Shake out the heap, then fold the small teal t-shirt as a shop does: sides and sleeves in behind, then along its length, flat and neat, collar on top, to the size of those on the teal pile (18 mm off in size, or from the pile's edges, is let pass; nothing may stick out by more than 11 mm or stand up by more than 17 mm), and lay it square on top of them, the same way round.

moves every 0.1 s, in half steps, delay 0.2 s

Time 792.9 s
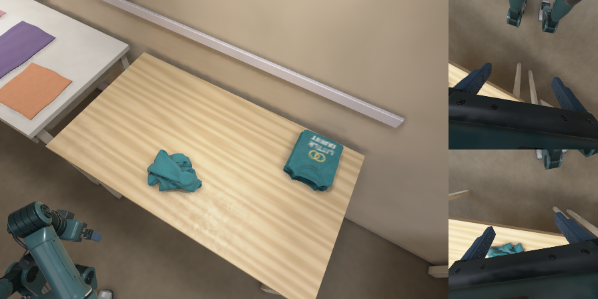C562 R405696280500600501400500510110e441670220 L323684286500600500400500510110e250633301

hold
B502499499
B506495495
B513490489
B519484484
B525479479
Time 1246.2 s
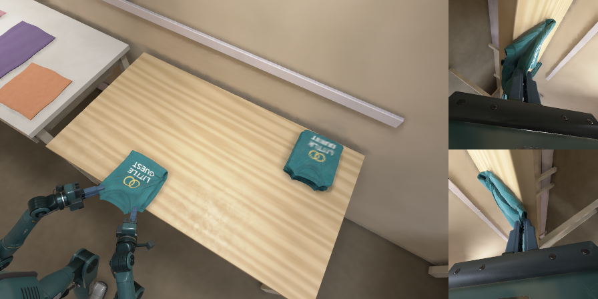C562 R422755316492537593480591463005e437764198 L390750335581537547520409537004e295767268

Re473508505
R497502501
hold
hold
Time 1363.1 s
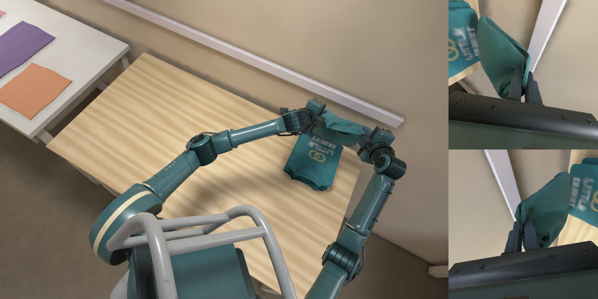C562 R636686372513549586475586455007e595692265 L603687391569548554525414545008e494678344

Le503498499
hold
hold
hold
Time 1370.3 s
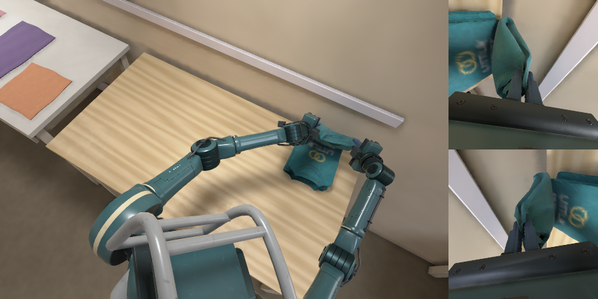C562 R636709372508556583473581448007e593695265 L604709392565555552527419552008e496681341

hold
hold
R496506492 L496506492499500502500
R492512487497500501500 L492512487497500501500
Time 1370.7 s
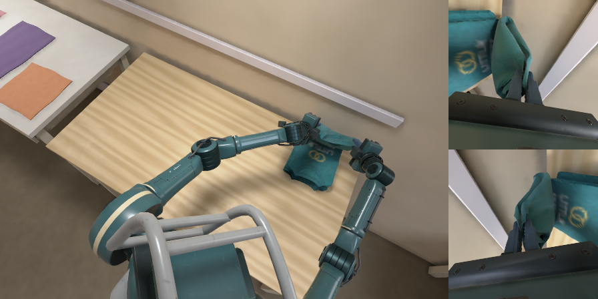C562 R636709372508556583473581448007e593695265 L604709392565555552527419552008e496680341

R491516482 L489514483497500501500
R491512484497500501500 L491512484
R491514484 L491514484497500501500
R493512485 L491514484
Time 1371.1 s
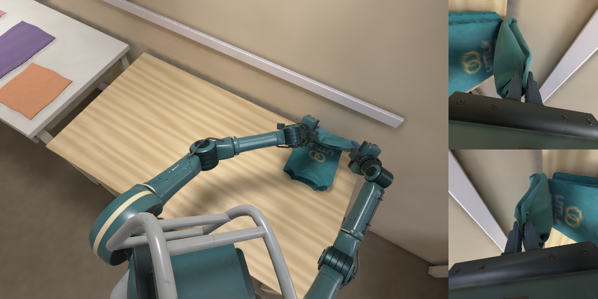C562 R635711369508557582472580447007e593699261 L603711389565556551527420553008e494683342

R491516484497500501500 L491514484497500501500
R491514484 L491514482
R493514485 L493516485
R494516487 L494516487e488506504
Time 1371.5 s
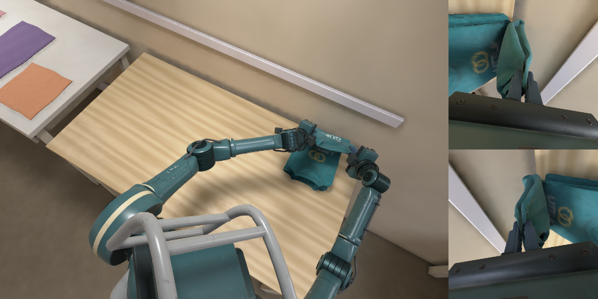C562 R633714366508558581472579446007e593702258 L601715385565557550528421554008e491686342

R493516489 L493516489
R493516489503500499500 L493516489501500498500
R494516487 L493516489503500499500
R494518487 L494516487
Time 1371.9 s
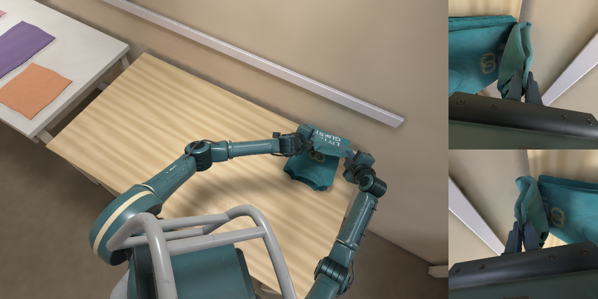C562 R632717363508558581472579446007e592705256 L599717383565557550528421554008e490687343

R493516489 L494516487
R493516489503500499500 L491518488
R494516487 L493518489503500499500
R496516488 L495514490
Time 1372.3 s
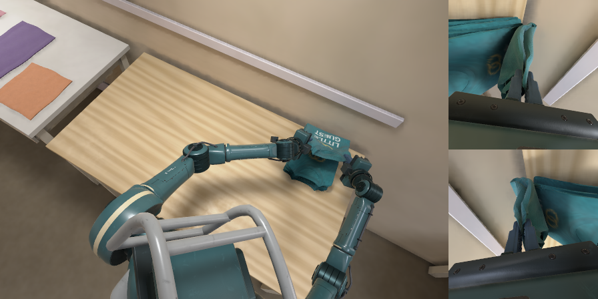C562 R630721360508557582472580447007e591710252 L598721380565556551527420553008e487691342

L496508492
hold
R498500499
L500500500
